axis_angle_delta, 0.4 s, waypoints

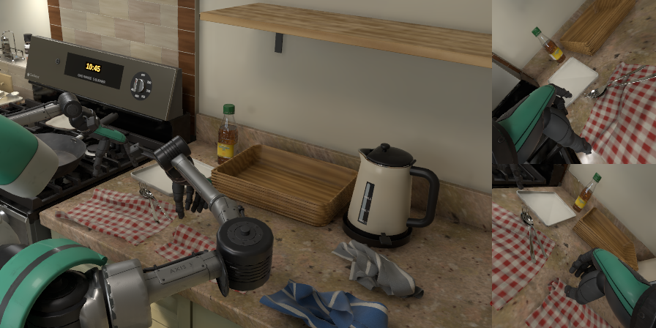R 564 -42 994, -2 5 -100, 99 17 -1, 26, tips 15 26 125, 21 67 125, 4 67 125, -13 68 122, -28 70 109. L 626 260 996, -2 -4 -100, -94 35 1, 72, tips 15 12 123, 15 -106 124, 6 -44 74, -10 -40 66, -22 -39 60. Base. Camera -308 -752 1638, 77 48 -42, 54 -84 4

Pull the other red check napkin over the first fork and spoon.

right position: 0.0 0.0 0.0; gripper: 2.6; thumb: 0.0 0.1 0.0; index: 0.0 0.0 0.0; middle: 0.0 0.0 0.0; ring: 0.0 0.1 0.0; little: 0.0 0.0 0.0
left position: 0.3 -2.2 -0.1; rotation: 0.40 -0.01 -0.92 1.3; gripper: 5.4; thumb: 0.0 -1.5 0.4; index: 0.0 1.5 0.4; middle: 0.0 0.0 -0.1; ring: 0.0 -0.1 -0.1; little: 0.1 -0.1 -0.1
